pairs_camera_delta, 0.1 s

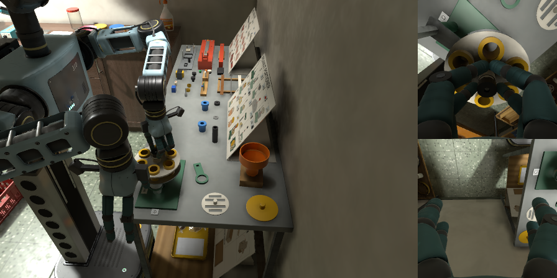R -164 142 585, 0 77 64, 6 -64 77, 112, tips 19 -66 131, 19 66 131, -19 66 131, -19 -66 131. L -152 33 897, 0 76 64, 58 53 -62, 0, tips 19 10 128, 19 -5 126, -19 -20 131, -19 19 131. Base. Camera 1631, 0 -77 -64

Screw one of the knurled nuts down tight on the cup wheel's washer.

R: position x=+0 y=+0 z=+0 thumb thumb_x=+0 thumb_y=+0 thumb_z=+0 index index_x=+0 index_y=+0 index_z=+0 middle middle_x=+0 middle_y=+0 middle_z=+0 ring ring_x=+0 ring_y=+0 ring_z=+0 | L: position x=+3 y=+9 z=-9 rotation rx=-0.4 ry=+29.4 rz=+24.1 grip=+11 thumb thumb_x=+0 thumb_y=+4 thumb_z=+1 index index_x=+0 index_y=-7 index_z=+2 middle middle_x=+0 middle_y=+8 middle_z=-3 ring ring_x=+0 ring_y=-6 ring_z=-2 | base forward=+0 left=+0 turn_left=+0.0
